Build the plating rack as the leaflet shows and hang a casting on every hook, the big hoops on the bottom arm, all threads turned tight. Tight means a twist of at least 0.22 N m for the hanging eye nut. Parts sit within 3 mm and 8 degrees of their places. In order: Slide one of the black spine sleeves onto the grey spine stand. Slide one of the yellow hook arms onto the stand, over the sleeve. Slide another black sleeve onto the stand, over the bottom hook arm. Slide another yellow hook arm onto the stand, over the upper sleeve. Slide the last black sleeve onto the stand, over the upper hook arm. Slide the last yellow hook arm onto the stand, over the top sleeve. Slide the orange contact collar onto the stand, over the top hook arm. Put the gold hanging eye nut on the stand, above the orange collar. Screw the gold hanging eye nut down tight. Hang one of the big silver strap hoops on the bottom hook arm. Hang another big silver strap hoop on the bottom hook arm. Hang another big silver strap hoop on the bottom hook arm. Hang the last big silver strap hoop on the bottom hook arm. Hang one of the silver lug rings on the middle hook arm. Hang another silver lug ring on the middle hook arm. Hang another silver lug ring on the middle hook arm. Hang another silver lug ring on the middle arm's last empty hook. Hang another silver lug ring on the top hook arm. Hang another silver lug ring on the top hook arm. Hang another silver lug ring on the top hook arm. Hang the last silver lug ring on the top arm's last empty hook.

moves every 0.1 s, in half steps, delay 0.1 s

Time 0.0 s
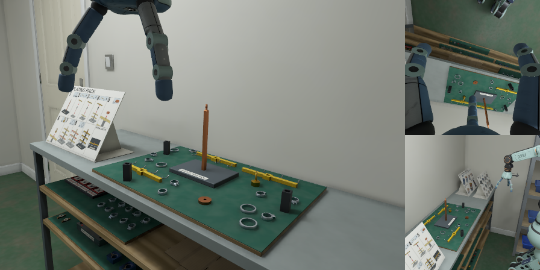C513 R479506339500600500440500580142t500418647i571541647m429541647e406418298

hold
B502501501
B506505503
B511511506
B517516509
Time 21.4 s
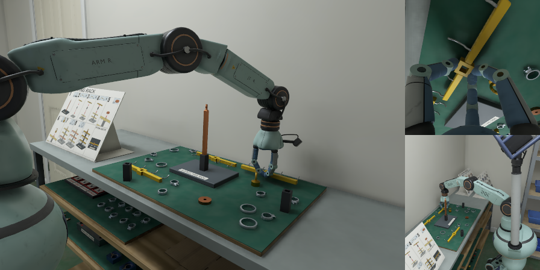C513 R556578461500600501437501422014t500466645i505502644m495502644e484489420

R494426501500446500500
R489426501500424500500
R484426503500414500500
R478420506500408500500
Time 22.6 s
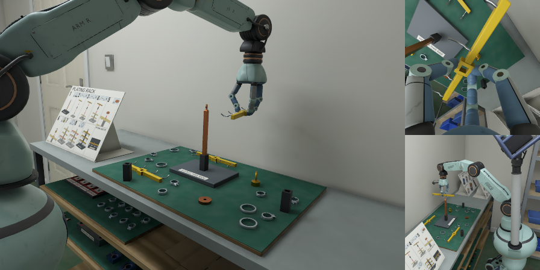C513 R538529466501600500593499462014t500466645i505502644m495502644e468457418

R441448519499406503500
R440458518499406503500
R435468518501408502500
R432478515500414500500
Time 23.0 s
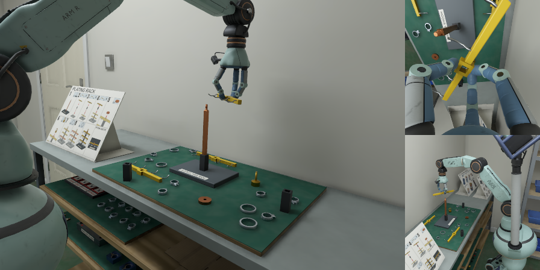C513 R523518471500600500591500541014t500466645i505502644m495502644e456445416

R431494513498426501500
R435506509499444503500
R453512503501468502500
R471512499500488500500
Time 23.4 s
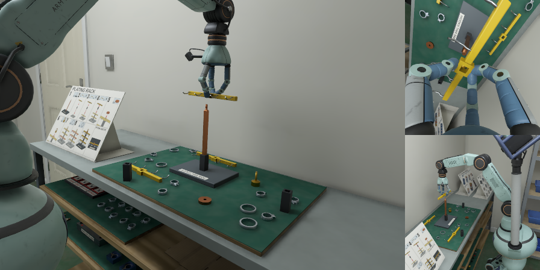C513 R511518473500600500567500574014t500466645i505502644m495502644e449439415

R486508498498496501500
hold
hold
hold
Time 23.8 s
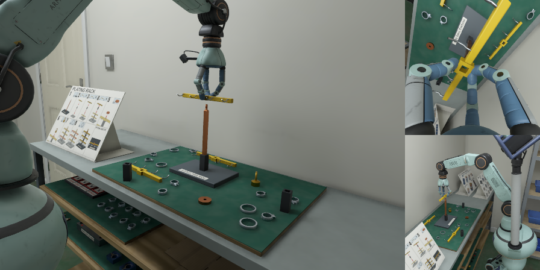C513 R508520473500600500564500577014t500466645i505502644m495502644e447438414

R501508502502500499500
R502518504503498496500
R504524503
R501524502
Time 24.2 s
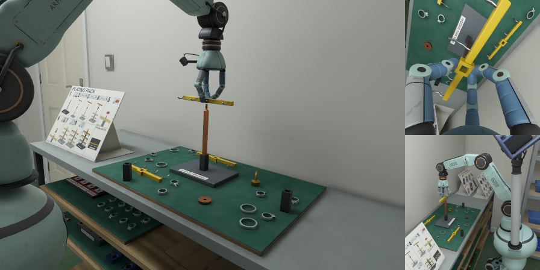C513 R508523473502600501564498577014t500466645i505502644m495502644e447438414

R500522500
R500522500
R499524498
R500526500
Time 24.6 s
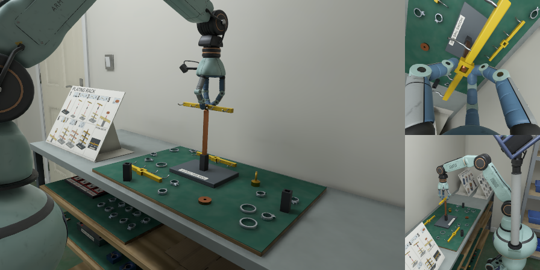C513 R508529473502600501564498577014t500466645i505502644m495502644e448439415

R500528500497500495500
R498534501491500486500
R496536502483500479500
R495538503477502475500
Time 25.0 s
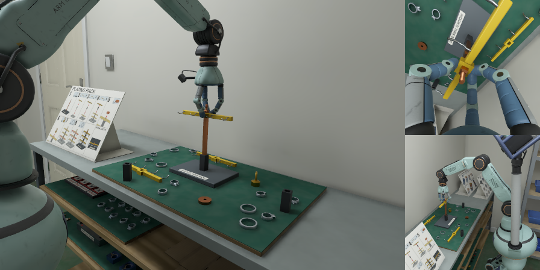C513 R508536473510599494564498577014t500466645i505502644m495502644e447440418

R497540504475502470500
R497542504474500468500
R497542504475500470500
R496546502478500473500m527485476
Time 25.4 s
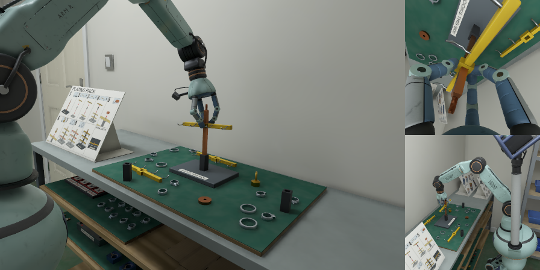C513 R508544474529593478564498577014t500466645i505502644m495502644e445444424

R496552502484500481500
R498556501490500489500
R500562500495500494500
R500560500
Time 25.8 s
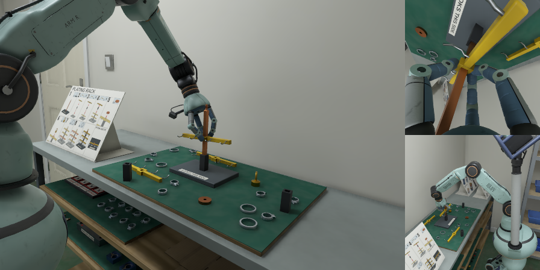C513 R508556474540586468564499577014t500466645i505502644m495502644e445451433

R500550500
R500534500
R500520500
R500512500
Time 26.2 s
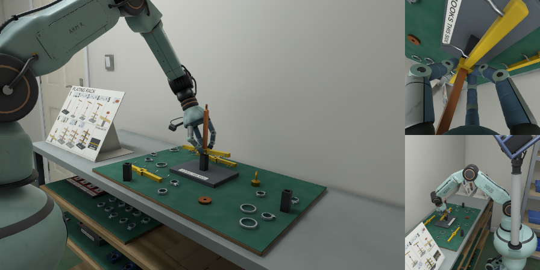C513 R508565474541585468564499577014t500466645i505502644m495502644e447456437

R500506500
hold
hold
Rt500512496i486492490m515492490
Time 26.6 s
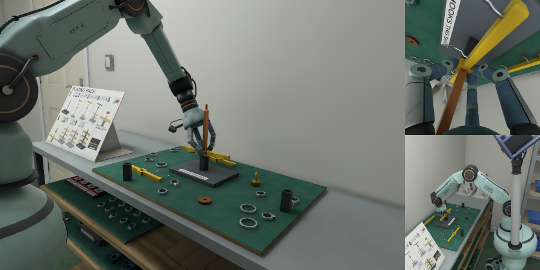C513 R508566474541586468564499577014t500466645i504502644m495502644e447457437

Rt500499500i499500500m501500500
R500500500t500498500i502501500m498501500
Rt500496500i503502500m497502500
R498498501t500490500i514508500m486508500
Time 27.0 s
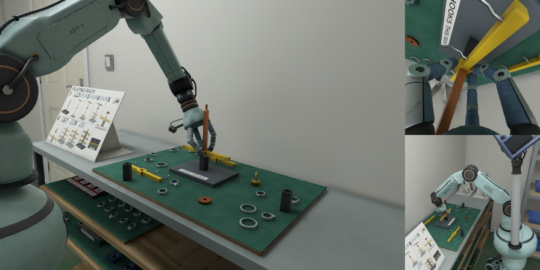C513 R508566474541586468564499577019t500463645i507503645m493503645e447457437

R496494502t500483500i525515501m475515501
R494486505t500490501i524514502
R487472510t500499501m485510501
R477448522t500507501
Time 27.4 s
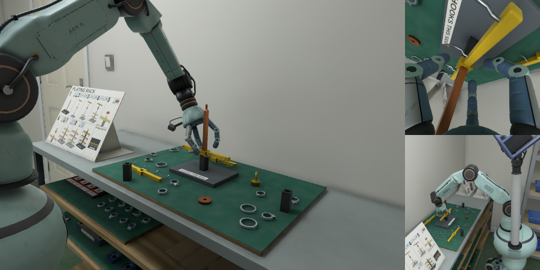C513 R507564475541585468564499577062t500449646i529517646m471516646e447456437

R472430533t500509500m497502500
R484430545503506496500t500508500
R504438556506514493500i501501500
R537462549513528485500t500503500
